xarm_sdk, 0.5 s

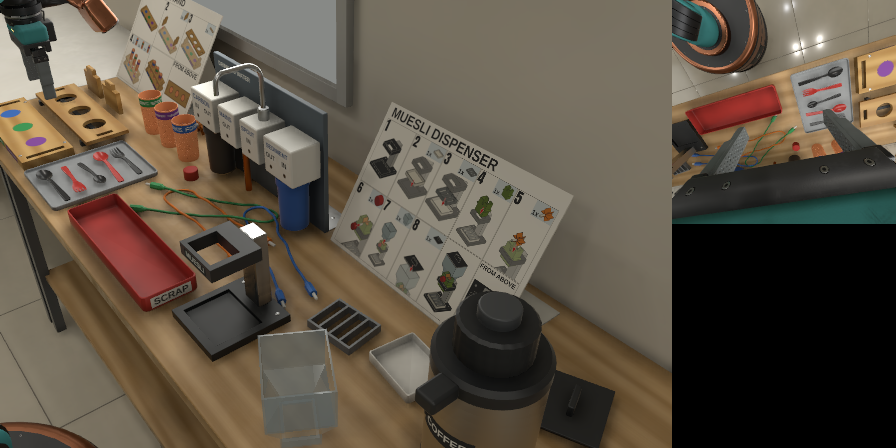R 389 408 298, -1 -2 -100, -7 100 -2, 104. Base. Camera 245 -946 835, 42 71 -57, 86 -51 0
arm.set_servo_cartesian([388.8, 407.7, 298.3, -178.8, -0.5, -176.1])
arm.set_gripper_position(804)
base.move(0.0, 0.0, 0.0)

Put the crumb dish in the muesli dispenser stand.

arm.set_servo_cartesian([448.8, 279.9, 296.3, -176.1, -0.9, -167.4])
base.move(0.0, 0.3, 0.0)
